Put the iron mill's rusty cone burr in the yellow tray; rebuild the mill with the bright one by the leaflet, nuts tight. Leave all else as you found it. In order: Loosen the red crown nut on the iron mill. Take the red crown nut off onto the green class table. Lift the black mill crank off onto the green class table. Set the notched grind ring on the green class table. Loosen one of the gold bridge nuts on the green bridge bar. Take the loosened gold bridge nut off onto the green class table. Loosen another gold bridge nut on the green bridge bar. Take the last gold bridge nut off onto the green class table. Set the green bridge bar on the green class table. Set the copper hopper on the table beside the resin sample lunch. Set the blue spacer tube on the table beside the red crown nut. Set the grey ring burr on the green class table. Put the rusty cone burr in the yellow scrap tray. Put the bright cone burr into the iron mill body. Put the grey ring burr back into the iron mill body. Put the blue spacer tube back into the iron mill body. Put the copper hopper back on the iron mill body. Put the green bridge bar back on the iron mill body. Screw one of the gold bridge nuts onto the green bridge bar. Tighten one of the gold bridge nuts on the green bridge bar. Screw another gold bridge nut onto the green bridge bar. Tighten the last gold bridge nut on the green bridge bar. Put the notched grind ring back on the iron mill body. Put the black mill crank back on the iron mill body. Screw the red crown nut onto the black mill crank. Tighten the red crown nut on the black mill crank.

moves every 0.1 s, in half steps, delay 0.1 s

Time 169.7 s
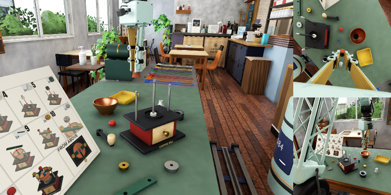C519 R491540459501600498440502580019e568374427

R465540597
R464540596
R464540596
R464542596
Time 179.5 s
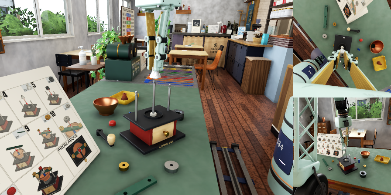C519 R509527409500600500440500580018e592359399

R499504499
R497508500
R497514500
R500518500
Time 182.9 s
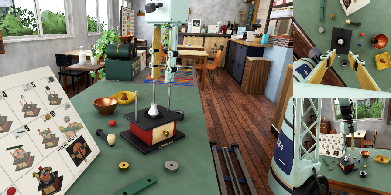C519 R518538421499600499440500580059e589361405

R564522589503500497507
R561538586
R557554579504500496504
R545574563
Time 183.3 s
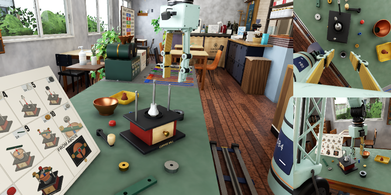C519 R531543440499600498439501580074e593360414

R536590546
R520594528
R512586514
R504566504
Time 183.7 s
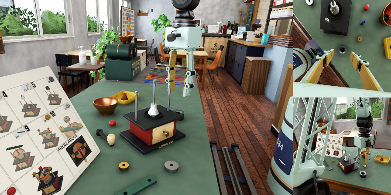C519 R537562449500600498440502580075e581368427

R503544500
R503518500
R501506501
R501500501501500501500
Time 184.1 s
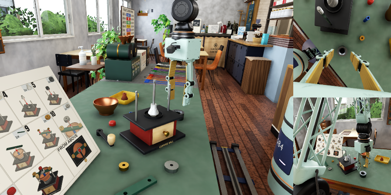C519 R537570449500600500439501580075e572374431

hold
hold
R499516499
R499534499
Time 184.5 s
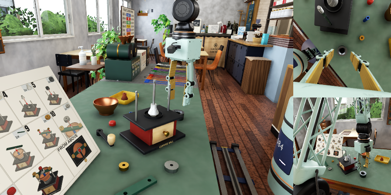C519 R537570449500600500439500580075e572374431

R500556500
R503564500
R500554500
R500536500
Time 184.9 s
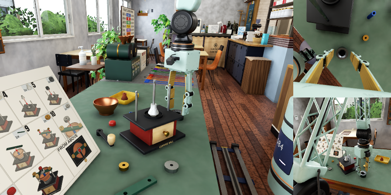C519 R537582449500600500439500580075e562381436

R501516499
R500506500
hold
R500500500500500500460
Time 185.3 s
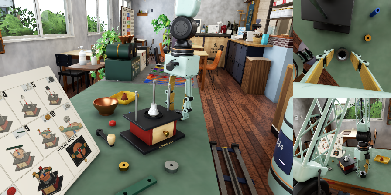C519 R537585449500600500439500580075e558385438

R500500500500500500460
R500500500500500500460
R500500500500500500460
R500500500500500500460
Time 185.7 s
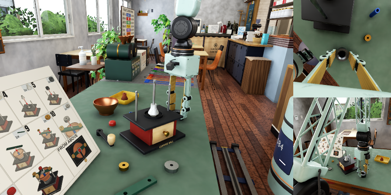C519 R537585449500600500439500580057e558385438

R500500500500500500490
R500500500500500500490
R500500500500500500490
hold
hold
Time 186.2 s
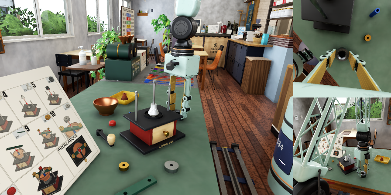C519 R537585449500600500439500580057e558385438

hold
hold
R500486500
R500470500
R499444499
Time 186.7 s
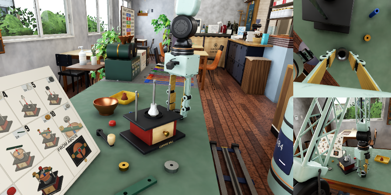C519 R537583449500600500439500580057e559384438

R497422497
R496406490
R490402485
R481402476
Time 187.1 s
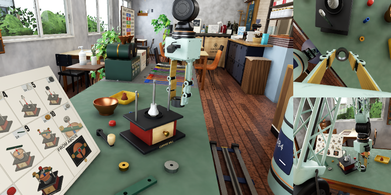C519 R537566447500600500440500580057e572373430

R475406468
R471414458
R463420451
R459426444
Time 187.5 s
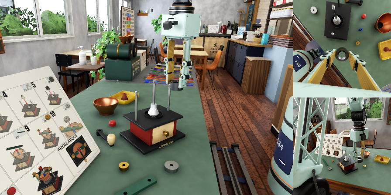C519 R531547440500600501440499580057e588363417

R456432439
R450438433
R450442430
R449446429
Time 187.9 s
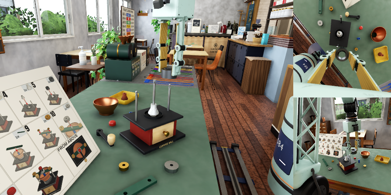C519 R522532427501600502440499580057e595359407

R450448430
R455458437
R463474449
R475504465
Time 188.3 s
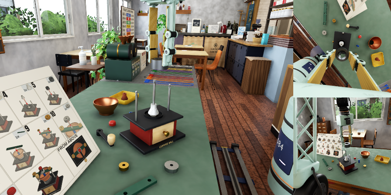C519 R512522413501600502440499580057e597357400

R483528481
R491538492
R499530499
R500516500
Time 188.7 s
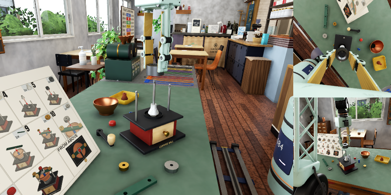C519 R509528409501600500439500580057e592359399

hold
hold
hold
R500504500
R500508500
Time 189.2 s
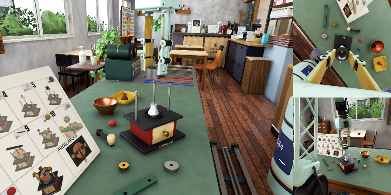C519 R509529409500600500439500580057e591360399

R500512500
R500516500
R500522500
R500528500
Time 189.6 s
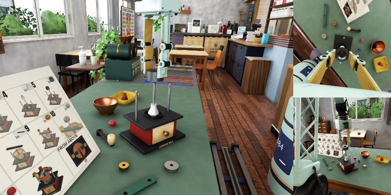C519 R509532409500600500439500580057e588361399

R500542500
R500556500
R500566500
R500568500
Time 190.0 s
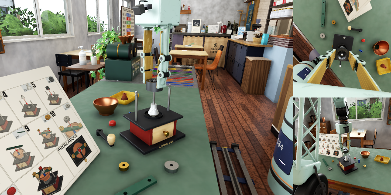C519 R509541409500600500439500580057e581364400

R500566500
R500562500
R500550500
R500538500
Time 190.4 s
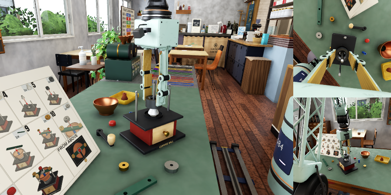C519 R509556409501600500439500580057e568370402

R503524500
R500518500
R500508500
hold
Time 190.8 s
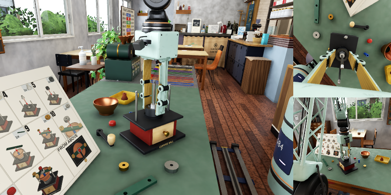C519 R509563409500600500439500580057e563374402

hold
hold
R500500500500500500519
hold
